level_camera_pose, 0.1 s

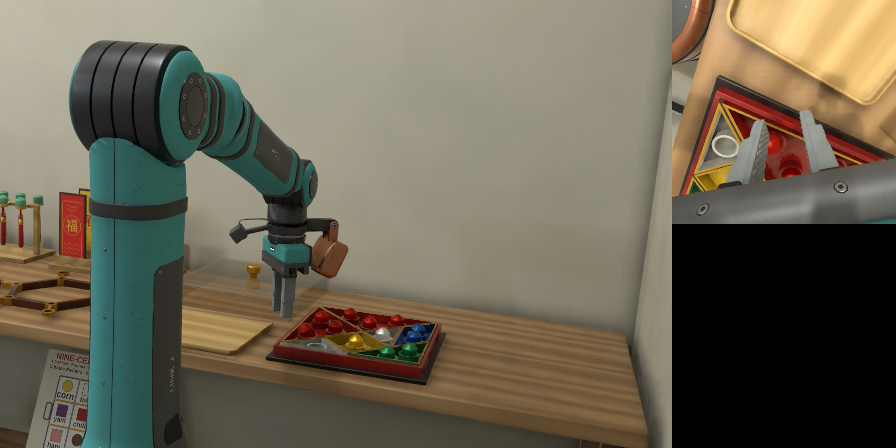R -68 398 1332, 0 100 0, -42 0 91, 32. Camera 468, 1 18 98, 100 -7 0
R483599583500600500458500591032

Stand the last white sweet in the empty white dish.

R464600585500600500458500591032
